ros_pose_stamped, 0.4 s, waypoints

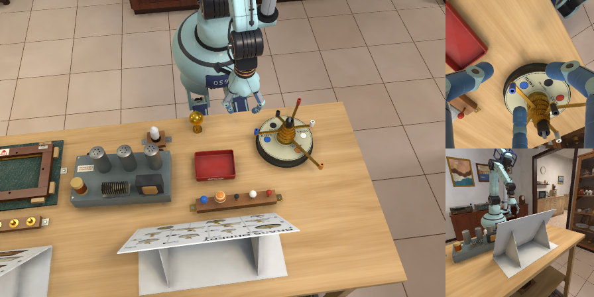R 321 -18 182, -1 0 -100, -25 97 0, 65, tips 0 -41 146, 35 20 146, -35 20 146. Base. Camera 1021 -271 1128, -51 14 -85, 26 96 0
pose: {position: {x: 0.3207, y: -0.0178, z: 0.1815}, orientation: {x: 0.128, y: -0.992, z: -0.002, w: 0.004}}
gripper: {position: 0.0651}
thumb: {thumb_x: 0.0000, thumb_y: -0.0407, thumb_z: 0.1463}
index: {index_x: 0.0350, index_y: 0.0201, index_z: 0.1463}
middle: {middle_x: -0.0351, middle_y: 0.0204, middle_z: 0.1462}
base: {forward: 0.0000, left: 0.0000, turn_left: 0.000}

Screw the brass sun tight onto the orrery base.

pose: {position: {x: 0.2595, y: -0.1407, z: 0.1464}, orientation: {x: 0.129, y: -0.992, z: 0.003, w: 0.003}}
gripper: {position: 0.0657}
thumb: {thumb_x: 0.0000, thumb_y: -0.0404, thumb_z: 0.1462}
index: {index_x: 0.0355, index_y: 0.0200, index_z: 0.1462}
middle: {middle_x: -0.0353, middle_y: 0.0205, middle_z: 0.1461}
